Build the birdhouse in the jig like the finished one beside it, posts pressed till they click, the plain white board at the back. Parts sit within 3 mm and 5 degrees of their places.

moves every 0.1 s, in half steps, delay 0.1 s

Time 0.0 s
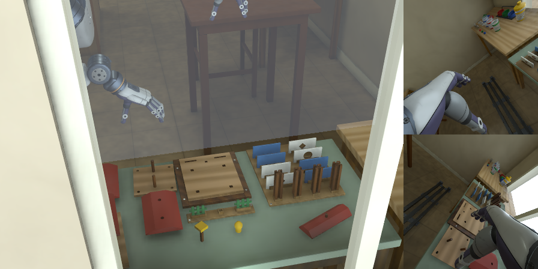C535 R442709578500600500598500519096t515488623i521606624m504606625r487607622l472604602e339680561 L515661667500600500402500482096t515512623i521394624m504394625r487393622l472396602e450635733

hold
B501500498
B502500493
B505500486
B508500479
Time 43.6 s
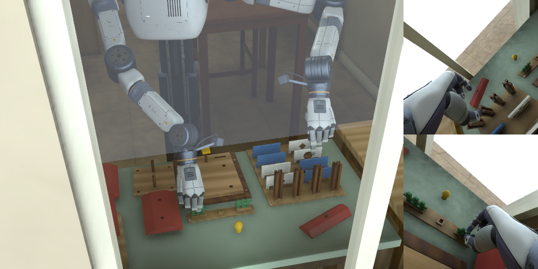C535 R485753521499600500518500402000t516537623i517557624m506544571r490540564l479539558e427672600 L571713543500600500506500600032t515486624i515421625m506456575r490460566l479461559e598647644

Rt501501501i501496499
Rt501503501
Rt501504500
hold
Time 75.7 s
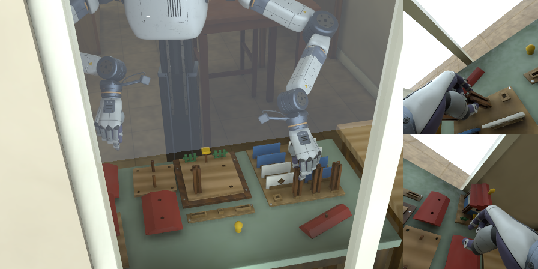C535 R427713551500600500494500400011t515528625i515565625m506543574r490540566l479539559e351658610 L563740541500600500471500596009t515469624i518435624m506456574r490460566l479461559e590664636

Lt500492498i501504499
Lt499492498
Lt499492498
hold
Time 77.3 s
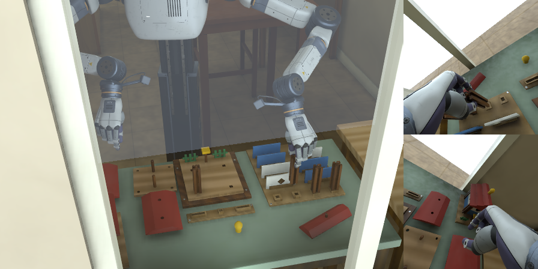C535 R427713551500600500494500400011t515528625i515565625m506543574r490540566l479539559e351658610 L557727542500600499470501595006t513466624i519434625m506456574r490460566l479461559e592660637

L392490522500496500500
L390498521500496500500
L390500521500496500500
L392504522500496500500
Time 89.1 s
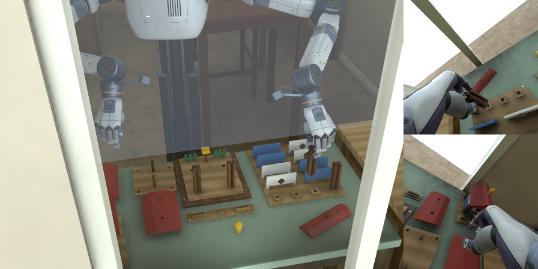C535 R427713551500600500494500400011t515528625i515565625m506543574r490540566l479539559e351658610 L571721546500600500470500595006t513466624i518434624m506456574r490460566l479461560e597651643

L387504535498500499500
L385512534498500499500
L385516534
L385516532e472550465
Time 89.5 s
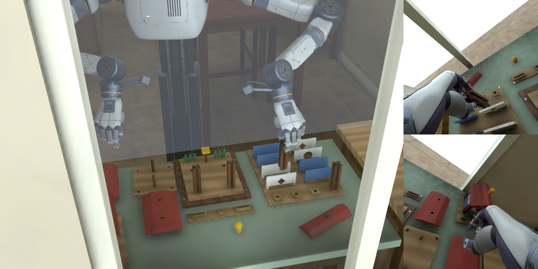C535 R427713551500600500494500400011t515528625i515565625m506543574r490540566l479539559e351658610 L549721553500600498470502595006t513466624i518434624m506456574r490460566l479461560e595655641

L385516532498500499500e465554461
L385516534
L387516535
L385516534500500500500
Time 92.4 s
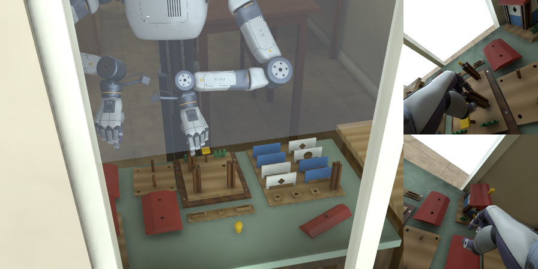C535 R427713551500600500494500400011t515528625i515565625m506543574r490540566l479539559e351658610 L480739573500600496468504595006t513466624i518434624m506456574r490460566l479461560e553695621

hold
L500510500
L500516500
L499522502
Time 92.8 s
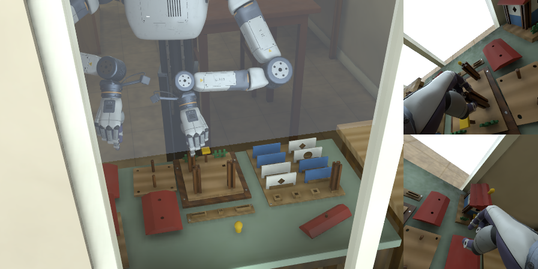C535 R427713551500600500494500400011t515528625i515565625m506543574r490540566l479539559e351658610 L480739573500600495468504595005t513466624i518434624m506456574r490460566l479461560e552696621

L501524502
L502530501
L502534501t501495499i500504499
L502536501i500504499
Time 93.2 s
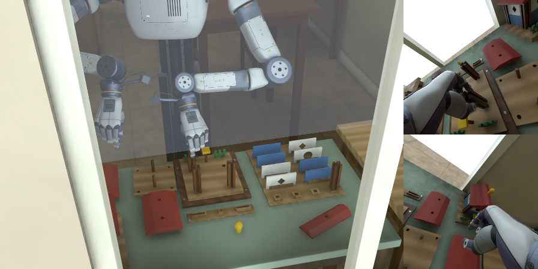C535 R427713552500600500494500400011t515528625i515565625m506543574r490540566l479539559e351658610 L480740573500600494468505595006t513467624i518435624m506456571r490460566l479461560e552696622

L501532502i500504499
L501524502
L501514502e502498499
L501508502e503496497
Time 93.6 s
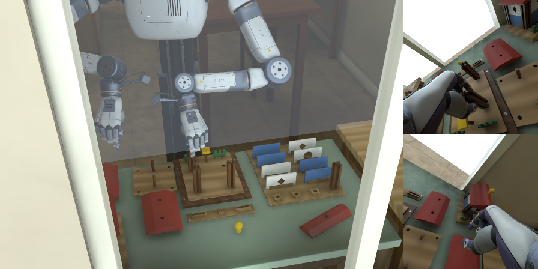C535 R427713552500600500494500400011t515528625i515565625m506543574r490540566l479539559e351658610 L480740573500600494468506595007t513467624i518436624m506456571r490460566l479461560e552696622

L501502502
hold
L502502501i500505499
hold
Li500504499m500500501
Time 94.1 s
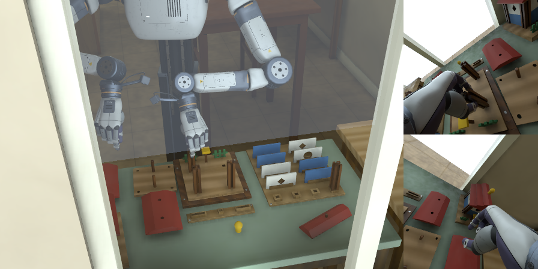C535 R427713551500600500494500400011t515528625i515565625m506543574r490540566l479539559e351658610 L480740573500600495468504595006t514467624i518435624m506457573r490460566l479461560e552696621

hold
Lt500497499i500502499
Lt500499500i500501500
Lt500502500i500498500
Lt500504500i500496500
Lt501516500i500488501
Lt501517500i498485501
L500502500t501513500i498491501m500500502
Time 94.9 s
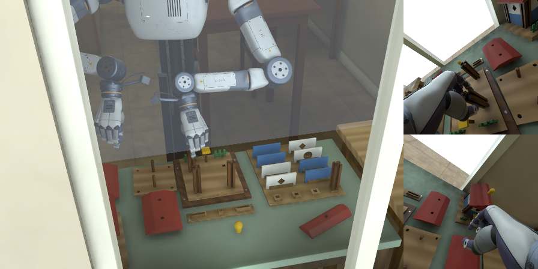C535 R427713551500600500494500400011t515528625i515565625m506543574r490540566l479539559e351658610 L480740573500600496468504595020t514476624i518426625m506457573r490460566l479461560e553696621

Lt501505500i498499500
hold
Li499502500m500500502
hold
L500500500i499500500m500499503
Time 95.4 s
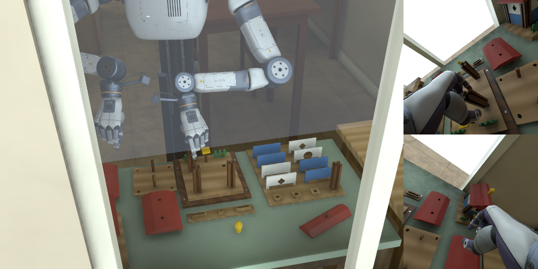C535 R427713551500600500494500400011t515528625i515565625m506543574r490540566l479539559e351658610 L480740573500600496468504595030t515485624i516422625m506457573r490460566l479461560e553696621

L500494500
L501486498
L501472498
L500454500m500500499
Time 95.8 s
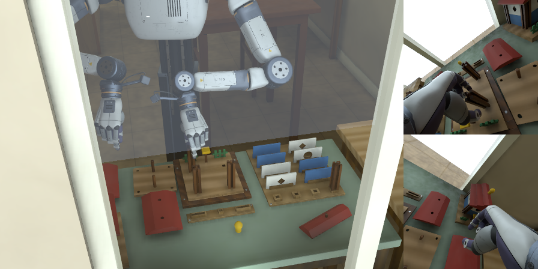C535 R427713551500600500494500400011t515528625i515565625m506543574r490540566l479539559e351658610 L480738573500600496468504595031t515485624i515422625m506456576r490460566l479461560e553695621

L511446497
L534450491
L564464485e559464504
L591480478502500501500e582452519
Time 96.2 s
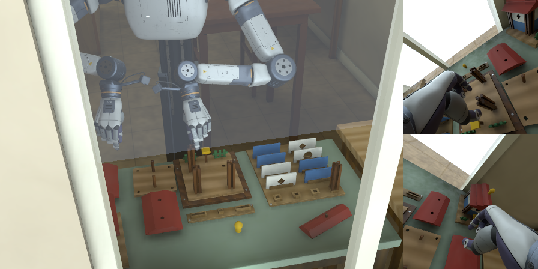C535 R426713551500600500494500400011t515528625i515565625m506543574r490540566l479539559e351658610 L484729572500600496468504595031t515485624i515422625m506456575r490460566l479461560e555693620

L611490473m500500499e597444533
L618496472e596440543
L620500473502500501500e592434548
L618500472e582430548
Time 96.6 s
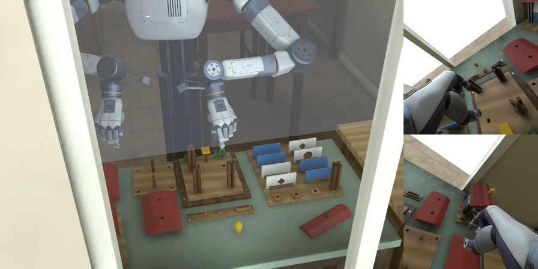C535 R427713551500600500494500400011t515528625i515565625m506543574r490540566l479539559e351658610 L505727567500600497468503595031t515485624i515422625m506456574r490460566l479461560e572683625

L620500471
L620500471500502500500
L620500471
L620500471502502499500
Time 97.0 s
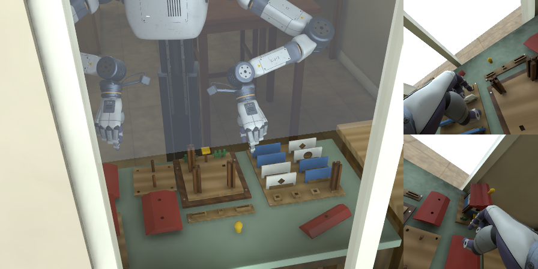C535 R427713551500600500494500400011t515528625i515565625m506543574r490540566l479539559e351658610 L528727562500600498469502595031t515485624i515422625m506456574r490460566l479461560e587669635

L620498471
L620500473
L618500472
L620500473502500501500
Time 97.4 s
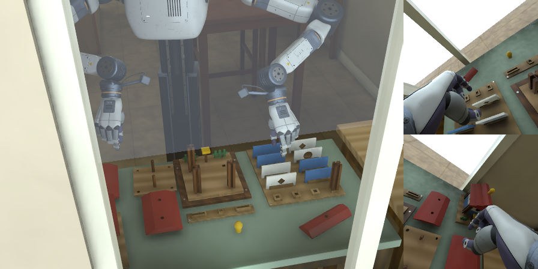C535 R427713551500600500494500400011t515528625i515565625m506543574r490540566l479539559e351658610 L552727557500600499470501595031t515485624i515422625m506456574r490460566l479461560e595657643

L618498472
L618498471
L609500472
L598502477500502500500
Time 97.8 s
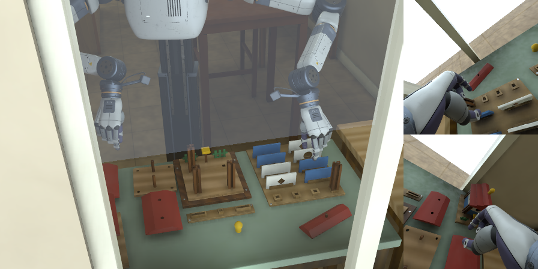C535 R427713551500600500494500400011t515528625i515565625m506543574r490540566l479539559e351658610 L575727551500600500470500595031t515485624i515422625m506456574r490460566l479461560e598650647

L584506480
L571508484
L551514487
L531516492501500498500
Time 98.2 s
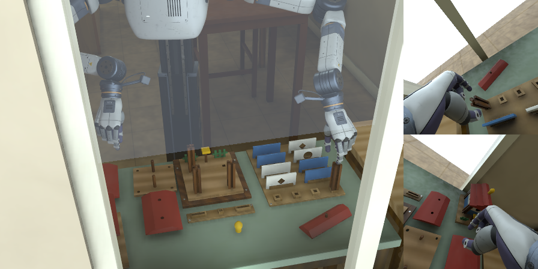C535 R427713551500600500494500400011t515528625i515565625m506543574r490540566l479539559e351658610 L591728547499600500471500596031t515485624i515422625m506456574r490460566l479461560e598649647

L516516496
hold
hold
hold
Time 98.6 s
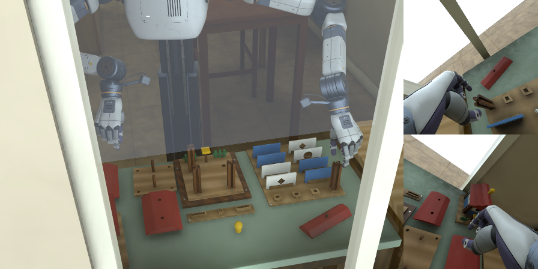C535 R427713551500600500494500400011t515528625i515565625m506543574r490540566l479539559e351658610 L594730547500600500471500596031t515485624i515422625m506456574r490460566l479461560e597650646

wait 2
L500514500t500495500i500505500
L500530500e496508491
L500540500t500495500i500505500
L501534498t500496500i500505500
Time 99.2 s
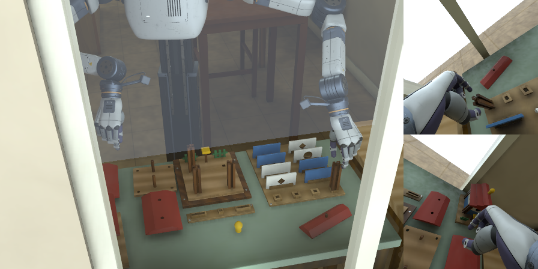C535 R427713551500600500494500400011t515528625i515565625m506543574r490540566l479539559e351658610 L594733547500600500471500596026t515482624i515425625m506456574r490460566l479461560e597651645

L500528500t500496500i500505500
L498522501t500496500
L499514502i500503500r500500499
L500508500t500493499i501507499m500500498r500500498l500500498
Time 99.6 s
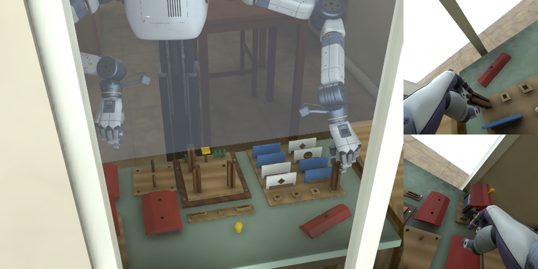C535 R427713551500600500494500400011t515528625i515565625m506543574r490540566l479539559e351658610 L594739547500600500471500596019t515477625i515430625m506456574r490460566l479461560e596654644

Lt500498499i500503499m500501500r500500499l501500500
Lt499500500i500499500m500500501r500500501l500500501
L500500500r500500501l500500501
Lt500501501
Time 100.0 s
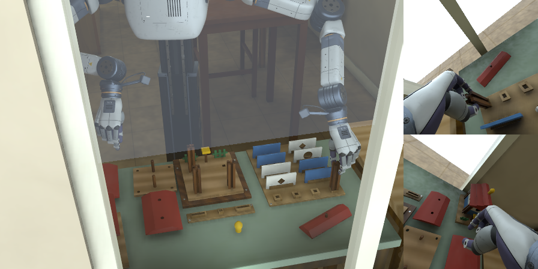C535 R427713551500600500494500400011t515528625i515565625m506543574r490540566l479539559e351658610 L594740547500600500471500596013t515473624i516434625m506457574r490460566l479461559e596654644

hold
Lt499498501i501502501
Lt500494499i502504499
Lt500493499
Lt501492499i501504499
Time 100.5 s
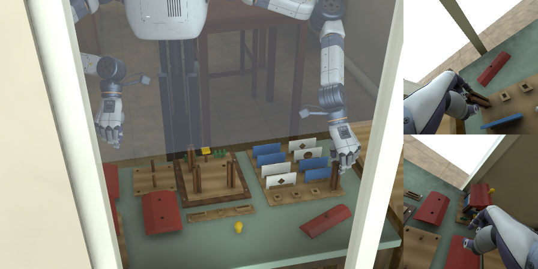C535 R427713551500600500494500400011t515528625i515565625m506543574r490540566l479539559e351658610 L594740547500600500471500596011t515471625i517435625m506456574r490460566l479461560e596654644

Lt501493499i501504499
Lt500492498
hold
Lt499492498
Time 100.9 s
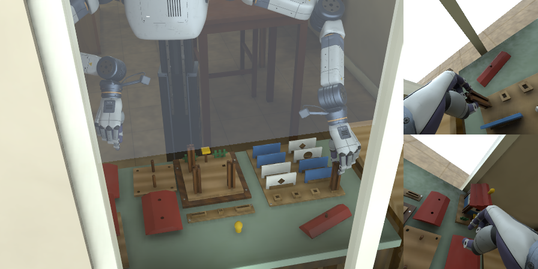C535 R427713551500600500494500400011t515528625i515565625m506543574r490540566l479539559e351658610 L594740547500600500471500596007t515467624i518434625m506456575r490460566l479461560e596654644

Lt500492498
hold
hold
L500494500
L500486500
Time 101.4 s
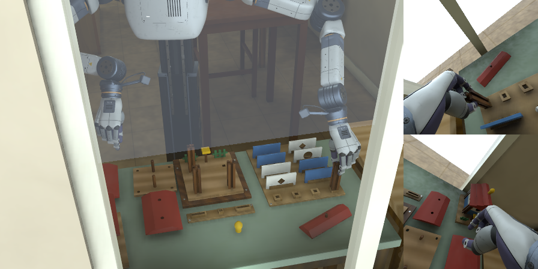C535 R427713551500600500494500400011t515528625i515565625m506543574r490540566l479539559e351658610 L594740547500600500471500596006t514466624i518433625m506456575r490460566l479461560e596654644

L500472500
L498460499
L495446503
L482440505
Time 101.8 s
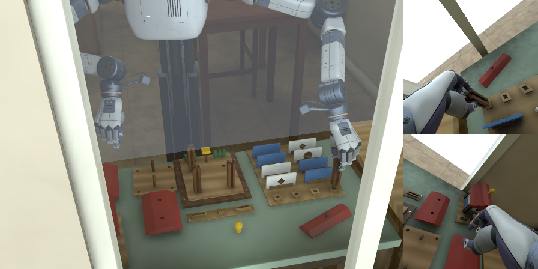C535 R427713551500600500494500400011t515528625i515565625m506543574r490540566l479539559e351658610 L594735547500600500471500596006t514466624i518433625m506456575r490460566l479461560e597652645

L456444517
L424454527498500501500
L401470537
L389486542
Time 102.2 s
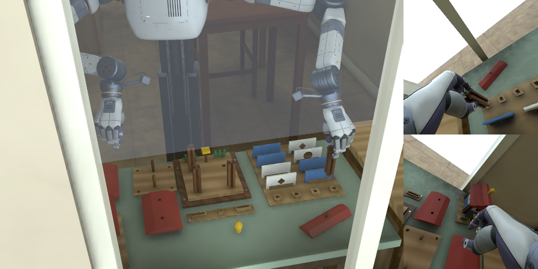C535 R427713551500600500494500400011t515528625i515565625m506543574r490540566l479539559e351658610 L586725549500600499471501596006t514466624i518433625m506456575r490460566l479461560e599646648

L386498543500498500500
L384500543498498499500
L384500543
L384502543498500501500
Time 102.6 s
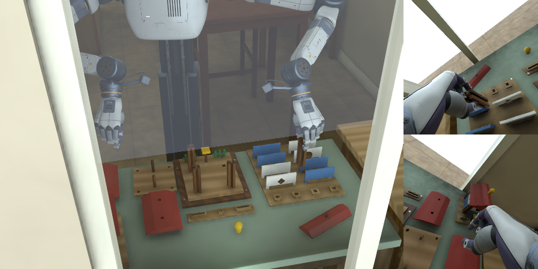C535 R427713551500600500494500400011t515528625i515565625m506543574r490540566l479539559e351658610 L564723558500600498470502595006t514466624i518433625m506456575r490460566l479461560e599647649

L387500541
L387502541498500499500e478554469
L385500541e469562460
L385502541e462570458
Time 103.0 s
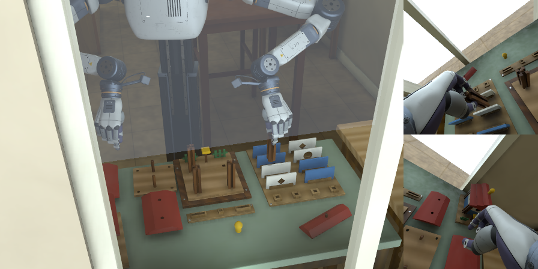C535 R427713551500600500494500400011t515528625i515565625m506543574r490540566l479539559e351658610 L542723566500600496469504595006t514466624i518433625m506456575r490460566l479461560e596655644

L387502541500500500500e452578458
L393506541498498499500e445580458
L405518536
L419530529
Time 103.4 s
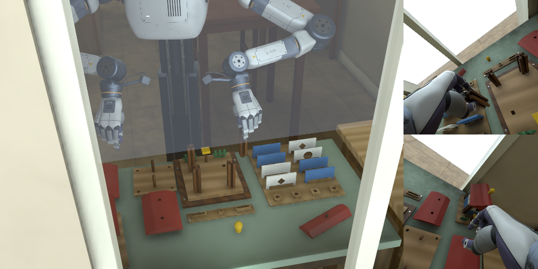C535 R427713551500600500494500400011t515528625i515565625m506543574r490540566l479539559e351658610 L520723574501600495469505595006t514466624i518433625m506456575r490460566l479461560e587670636

L445542520500500500500
L465548513
L486544506
L495532503
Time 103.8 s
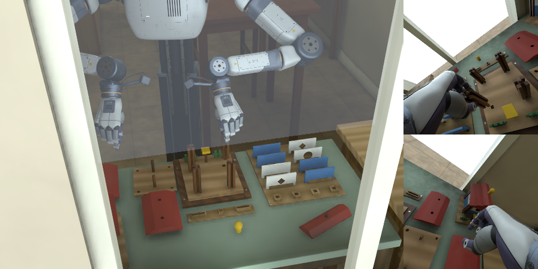C535 R426713551500600500494500400011t515528625i515565625m506543574r490540566l479539559e351658610 L507730578501600495468505595006t514466624i518433625m506456575r490460566l479461560e578681633

L499518502
hold
hold
L501500498498500499500
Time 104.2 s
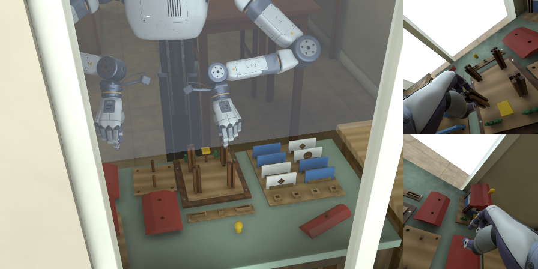C535 R427713551500600500494500400011t515528625i515565625m506543574r490540566l479539559e351658610 L507735579501600495469505595006t514466624i518433625m506456575r490460566l479461560e577683634

hold
hold
hold
L500502500502500501500
L500504500503502503500
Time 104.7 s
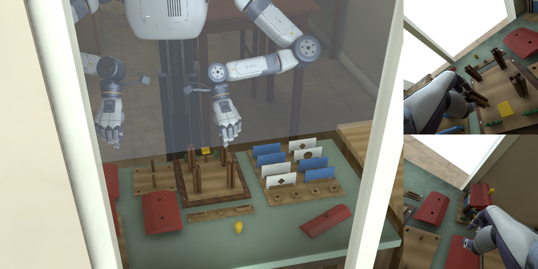C535 R427713551500600500494500400011t515528625i515565625m506543574r490540566l479539559e351658610 L507735578501600494469506595006t514466624i518433625m506456575r490460566l479461560e577683634

L500506500
L502508501502500501500
L499510502
L499510502
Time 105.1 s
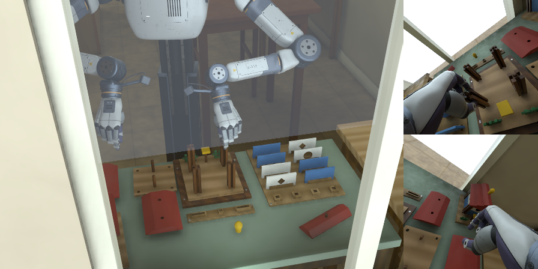C535 R427713551500600500494500400011t515528625i515565625m506543574r490540566l479539559e351658610 L507736578500600496469504595006t514466624i518433625m506456575r490460566l479461560e577683634

L500510500
L500510500
L500508500
L500508500
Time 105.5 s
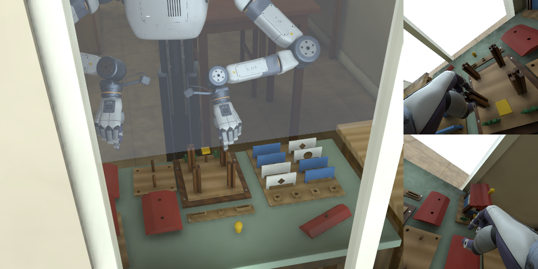C535 R427713551500600500494500400011t515528625i515565625m506543574r490540566l479539559e351658610 L507738579500600496469504595006t514466624i518433625m506456575r490460566l479461560e577684635

hold
hold
hold
L502508501
L502516501
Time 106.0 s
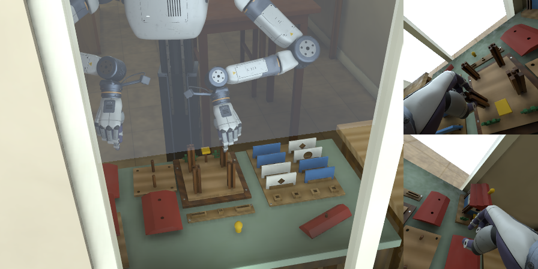C535 R427713551500600500494500400011t515528625i515565625m506543574r490540566l479539559e351658610 L507739579500600496469504595006t514465624i518433625m506456575r490460566l479461560e577684635

L500520500e501500498
L499524502
L502528501
L502534501t501495499i500504499
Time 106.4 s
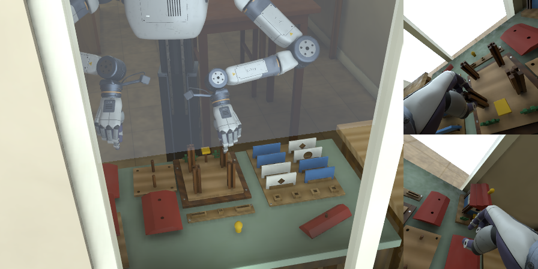C535 R426713551500600500494500400011t515528625i515565625m506543574r490540566l479539559e351658610 L506740578500600495469505595005t513465624i518434625m506456573r490460566l479461560e577684634

L501536502i500505499
L501532502i500504499
L501524502
L501514502i500503499m500500502
